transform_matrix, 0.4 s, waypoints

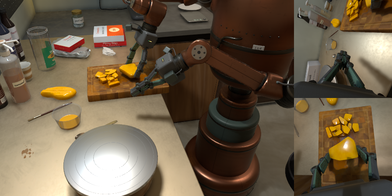R 465 -394 975, 34 -23 -91, -55 -84 0, 98. L 647 -246 1014, 45 -66 -60, -43 43 -80, 0. Camera 1231 193 1526, -67 -45 -60, -56 83 0
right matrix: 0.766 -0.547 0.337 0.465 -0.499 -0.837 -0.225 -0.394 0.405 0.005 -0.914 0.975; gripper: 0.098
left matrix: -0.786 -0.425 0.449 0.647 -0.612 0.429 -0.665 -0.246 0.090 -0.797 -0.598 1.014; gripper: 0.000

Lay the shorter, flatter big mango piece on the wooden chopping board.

right matrix: 0.765 -0.547 0.339 0.465 -0.499 -0.837 -0.226 -0.393 0.407 0.003 -0.913 0.958; gripper: 0.096
left matrix: -0.786 -0.427 0.447 0.646 -0.611 0.427 -0.666 -0.246 0.093 -0.797 -0.597 1.013
